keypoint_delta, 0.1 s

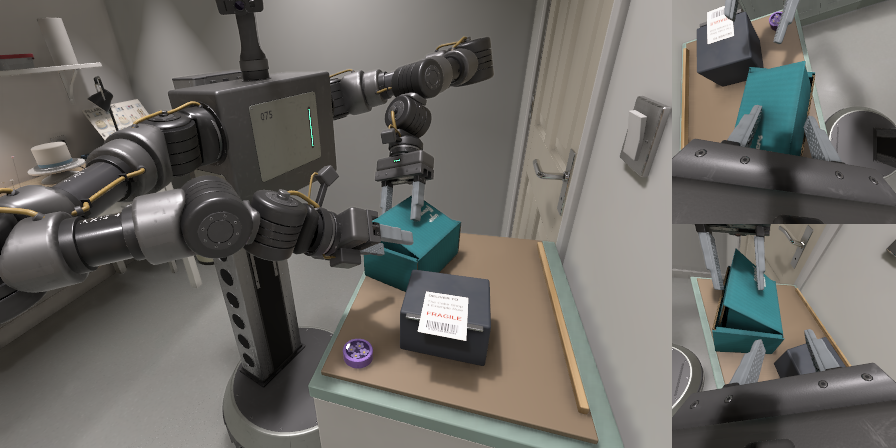R 66 297 499, 78 45 43, 62 -58 -53, 56. L 104 315 634, -17 79 -59, -72 31 62, 60. Base. Camera 431, -3 45 89, 100 8 0

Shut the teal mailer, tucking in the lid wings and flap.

R500500500 L501503499483501516499507503 B500500500
